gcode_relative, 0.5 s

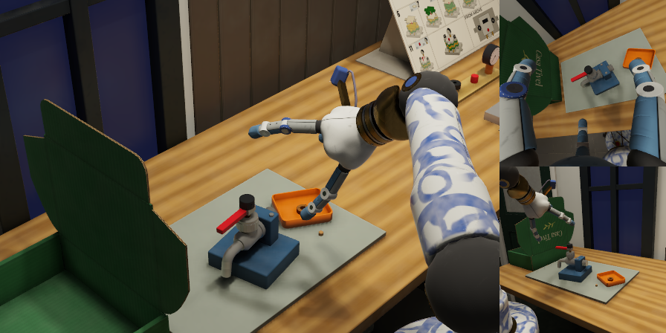R 406 -10 271, 76 -2 -65, -58 -48 -66, 142, tips 0 -82 146, 71 41 147, -71 41 147. Base. Camera -108 898 957, 46 -69 -56, -84 -55 -1

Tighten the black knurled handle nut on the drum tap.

M2
